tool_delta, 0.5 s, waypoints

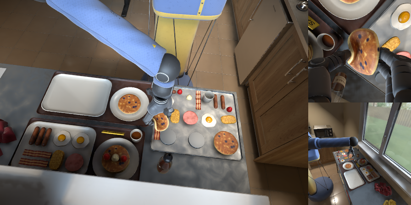R 74 819 396, 1 100 0, 82 -1 57, 42, tips 0 -32 177, 15 32 178, -15 32 179. Base. Camera 938, 6 86 51, 100 -7 0

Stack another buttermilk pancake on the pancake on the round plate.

R619466500500501500497t500501499i500498499m500499500 B500500500
